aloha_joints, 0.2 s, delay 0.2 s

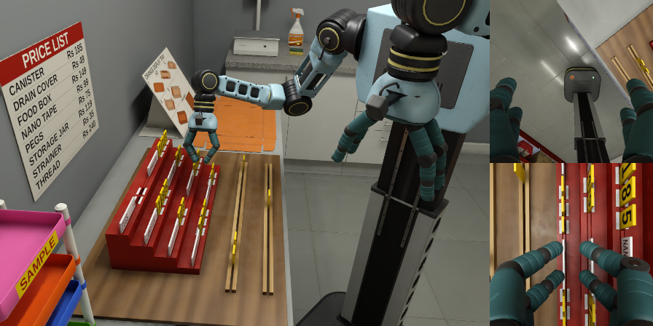R joints -14 27 38 107 53 -98 30, 367 -460 185, 31 25 -92, 64 -77 1, 16, tips 19 -16 131, 19 16 131, -19 16 131, -19 -16 131. L joints 118 25 -104 70 -65 97 -46, 539 133 491, 0 0 -100, 0 -100 0, 112, tips 19 66 131, 19 -66 131, -19 -66 131, -19 66 131. Torso joints 907. Base. Camera 1027 304 774, -64 -57 -51, -68 73 4
[2.064, 0.428, -1.811, 1.224, -1.142, 1.701, -0.801, 1.00, 0.019, 0.066, 0.131, 0.019, -0.066, 0.131, -0.019, -0.066, 0.131, -0.019, 0.066, 0.131, -0.243, 0.469, 0.671, 1.864, 0.923, -1.708, 0.523, 0.15, 0.019, -0.016, 0.131, 0.019, 0.016, 0.131, -0.019, 0.016, 0.131, -0.019, -0.016, 0.131, 0.907, 0.000, 0.000, 0.000]

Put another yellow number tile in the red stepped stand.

[2.064, 0.427, -1.811, 1.222, -1.143, 1.700, -0.802, 1.00, 0.019, 0.066, 0.131, 0.019, -0.066, 0.131, -0.019, -0.066, 0.131, -0.019, 0.066, 0.131, -0.557, 0.294, 0.933, 1.963, 1.020, -1.674, 0.274, 0.15, 0.019, -0.016, 0.131, 0.019, 0.016, 0.131, -0.019, 0.016, 0.131, -0.019, -0.016, 0.131, 0.907, 0.000, 0.000, 0.000]
